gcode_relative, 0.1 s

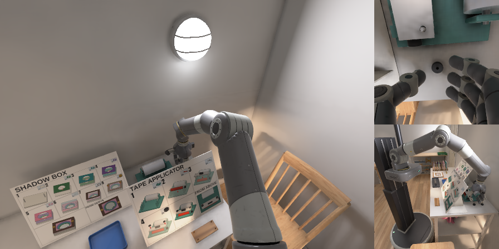R 706 169 67, -1 1 -100, 93 36 0, 36, tips 0 -31 176, 30 28 178, 0 29 178, -30 29 178. Base. Camera 26 156 937, 77 -1 -64, -1 -100 0

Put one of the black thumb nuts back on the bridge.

G91 G1 X0.4 Y-0.2 Z-1.2 A0.0 B0.0 C0.0 S35.8
